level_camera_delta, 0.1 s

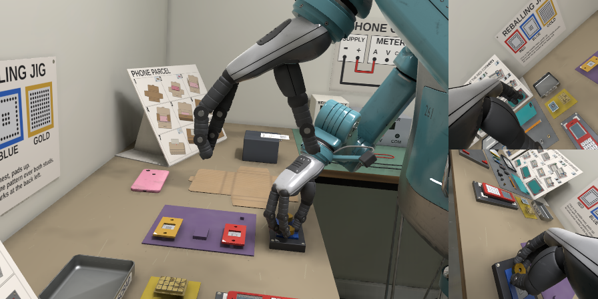R 146 338 709, 0 100 0, -86 0 -51, 16, tips 14 30 124, 25 59 126, 6 63 125. L 48 114 447, 8 100 0, 100 -8 -3, 96, tips 15 12 123, 21 -106 124, 4 -106 125. Base. Camera 374, 2 26 96, 100 -7 0

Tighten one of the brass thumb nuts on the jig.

R500500500500513500485t503520493i497489496m500488495 L500500500 B500500500
